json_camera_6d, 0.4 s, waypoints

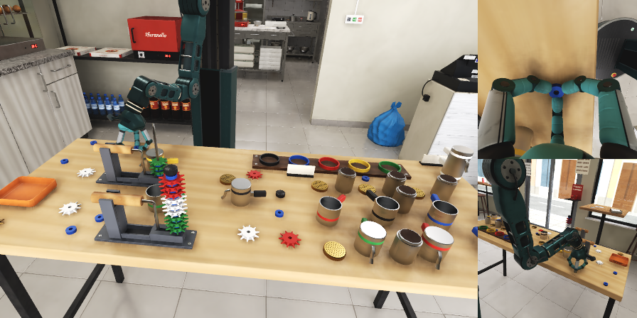R -392 -36 1063, -3 86 51, 72 -33 60, 18, tips 0 -19 136, 15 8 136, -15 8 136. Base. Camera 521, 3 -86 -51
{"arm": {"position": [-0.392, -0.036, 1.063], "rotation": [-0.691, -0.383, 0.613, 0.723, -0.335, 0.605], "gripper": 0.018, "thumb": [0.000, -0.019, 0.136], "index": [0.015, 0.008, 0.136], "middle": [-0.015, 0.008, 0.136]}, "base": [0.000, 0.000, 0.000]}

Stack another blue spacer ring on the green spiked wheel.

{"arm": {"position": [-0.340, -0.111, 0.955], "rotation": [-0.699, -0.381, 0.606, 0.715, -0.337, 0.613], "gripper": 0.003, "thumb": [0.000, -0.015, 0.134], "index": [0.010, 0.005, 0.133], "middle": [-0.008, 0.005, 0.132]}, "base": [0.000, 0.000, 0.000]}
